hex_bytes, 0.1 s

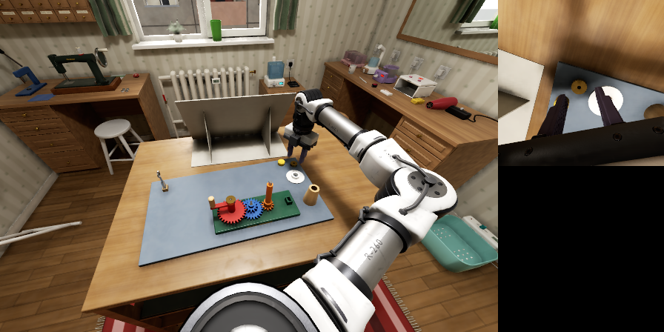R 180 478 544, 0 100 0, 70 0 -72, 43. Base. Head 0 44. Camera 542, 0 70 72, 100 0 0

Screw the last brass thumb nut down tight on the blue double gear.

8008008008008008009B0800800800800800
